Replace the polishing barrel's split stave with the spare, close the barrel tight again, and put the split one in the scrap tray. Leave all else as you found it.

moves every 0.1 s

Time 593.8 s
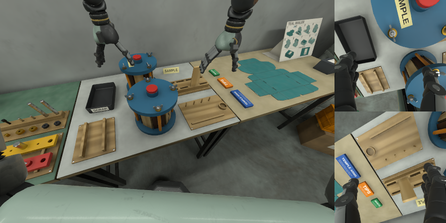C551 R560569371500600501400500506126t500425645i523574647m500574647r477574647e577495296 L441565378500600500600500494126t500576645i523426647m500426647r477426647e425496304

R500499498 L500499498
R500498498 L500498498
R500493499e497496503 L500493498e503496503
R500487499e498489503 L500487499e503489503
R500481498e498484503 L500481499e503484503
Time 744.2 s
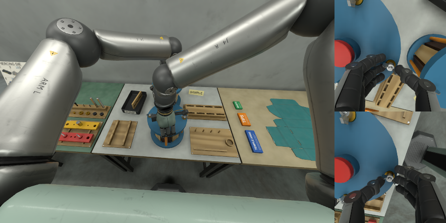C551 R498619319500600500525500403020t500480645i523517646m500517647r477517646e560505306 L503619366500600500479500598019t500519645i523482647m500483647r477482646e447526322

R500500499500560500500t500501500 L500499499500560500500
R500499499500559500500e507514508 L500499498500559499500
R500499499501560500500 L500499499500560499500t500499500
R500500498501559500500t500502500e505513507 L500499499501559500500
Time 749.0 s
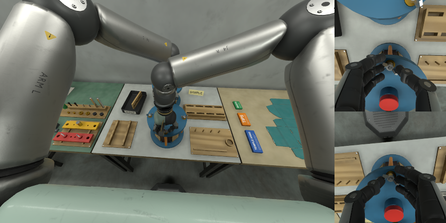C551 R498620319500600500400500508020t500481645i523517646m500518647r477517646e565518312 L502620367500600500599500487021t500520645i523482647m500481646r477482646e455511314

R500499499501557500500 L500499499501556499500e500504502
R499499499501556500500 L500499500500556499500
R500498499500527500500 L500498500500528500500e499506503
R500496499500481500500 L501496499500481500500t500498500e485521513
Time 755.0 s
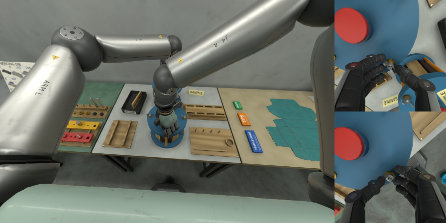C551 R499619319500600500566500425019t500481645i523517646m500517646r477517646e557501303 L503619367500600500437500578019t500519645i523482647m500482646r477482646e446530323

R501502498501559500500e508515510 L501501498500560500500
R501500499501560500500 L501500498500560500500
R500499499501559500500 L500499498500559499500
R500500499501559500500e507514508 L500499499500559499500m500501500e507485495
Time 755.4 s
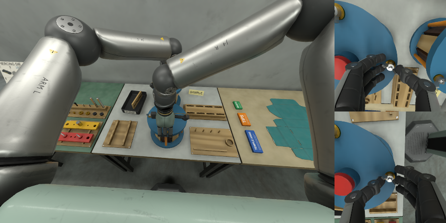C551 R498620319500600500485500401019t500481645i523517646m500517646r477517646e561507307 L502620366500600500520500598020t500520645i523482647m500482646r477482646e447525321

R501500499501561500500 L501499499500560500500
R501499498500560500500e506513507 L501499499501560500500
R500499498500561500500 L500499499501561500500t500499499m500502500
R500499499501559500500 L500499499500559499500
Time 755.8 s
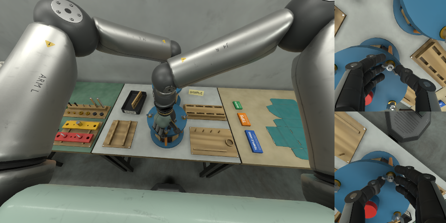C551 R498620319500600500413500451019t500481645i523517646m500517646r477517646e563513310 L502620367500600500589500545020t500520645i523482647m500482647r477482646e450518318

R500500499501559500500e505513506 L500499499500559500500
R500500499501559500500 L500499499500559500500m500502500
R500499499501557500500 L501499499500557500500
R500499499500558500500e504513505 L500499499500557499500m500502500e508494495
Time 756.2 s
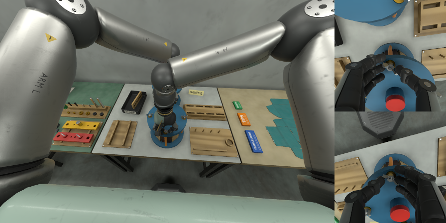C551 R498620319500600500406500534019t500481645i523517646m500518646r477517646e565519312 L502620367499600500592500462020t500519645i523482647m500482647r477482646e455512315

R500500500500557500500 L500499499500557499500t500499500
R500499500501535500500 L500499500500535499500e502501500
R500497499501490500500 L501497499501490500500e487520512
R500494499500455500500 L500495499500454500500e478531518
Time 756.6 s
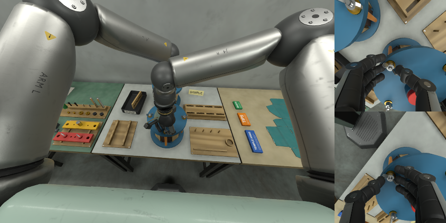C551 R498620319500600500434500575020t500481645i523517646m500518646r477517646e566521313 L502620367500600500563500422019t500519645i523482647m500483647r477482646e453513316

R499492499499441500500 L498492499500441500500e484526514
R499492498499441500500 L498491498500441501500
R500492497500442500500e496482492 L500492497500442501500m500499499
R501493498500442500500e496482492 L500493498500442500500e498510504
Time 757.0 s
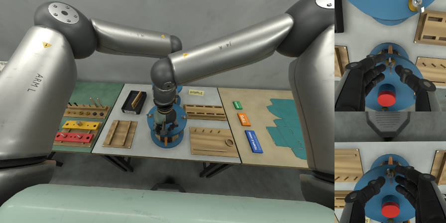C551 R498617319500600500401500490019t500481645i523517646m500517646r477517646e565514310 L502616367500600500600500506017t500519645i523482647m500484647r477482646e448521320

R501494499499441500500e496485492 L500495498500441500500m500499500e498510504
R500496499499441500500e496487493 L500496498500441500500e499512504
R500498499500443500500e495488493 L500498499500443500500t500501500e501508503
R501499498500444500500 L500499499500444500500e502503501
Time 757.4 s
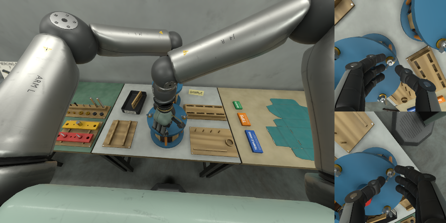C551 R498615319500600500435500424019t500481645i523517646m500517646r477517646e563507307 L502615367500600500569500573018t500519645i523482647m500482647r477482646e446524321

R501499498499443500500 L500499498500442500500e504502501
R501500499499443500500 L501500498500443500500e503503501
R500501499500444500500 L501501498500444500500e504503501
R500503499500443500500 L500503499500443500500
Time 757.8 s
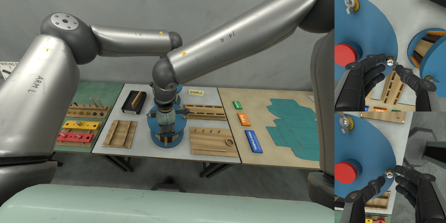C551 R498615319500600500524500403019t500481645i523517646m500517646r477517646e560502304 L503615367500600500480500598019t500520645i523482647m500482647r477482646e446524321

R501507499499442500500 L500506499500442500500
R501510499499449500500e490496497 L500510499500449500500
R500509499500489500500e495503502 L500510499500489500500
R500506499501534500500e503512509 L500507498500534500500
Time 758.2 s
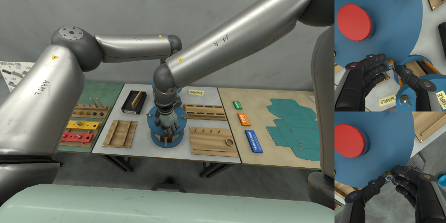C551 R499619319500600500573500432019t500481645i523517646m500517646r477517646e557501302 L503619367500600500430500571019t500520645i523482647m500482647r477482646e445530323

R500503499501556500500e508516511 L500502498500556500500
R501501499501560500500 L501500498500560500500t500499500
R501500499501559500500e508515509 L501500499500559500500
R501500499501560500500 L500500499500560500500
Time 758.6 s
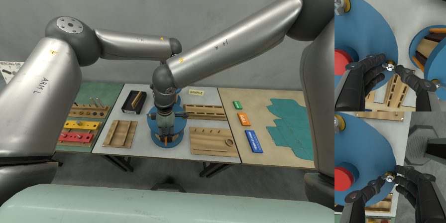C551 R498620319500600500497500400019t500481645i523517646m500517646r477517646e560507307 L503620367500600500508500600020t500520645i523482647m500482647r477482646e447525321

R501500499501559500500e507514508 L500499498500560500500
R500500498500560500500 L500499498500560500500
R500500498500560500500e505514507 L500499499500559499500e509484493
R500500499501560500500 L500499499500560499500
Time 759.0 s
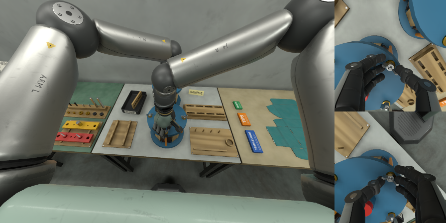C551 R498620319500600500420500440019t500481645i523517646m500517646r477517646e563513310 L502620366500600500582500557020t500520645i523482647m500482647r477482646e450518319

R500499499501559500500 L500499499501559500500
R500499499501560500500e505513506 L500499499501559500500t500498500
R500499499501558500500 L501499499500558500500
R499499499501557500500 L500499499500558499500e509493495
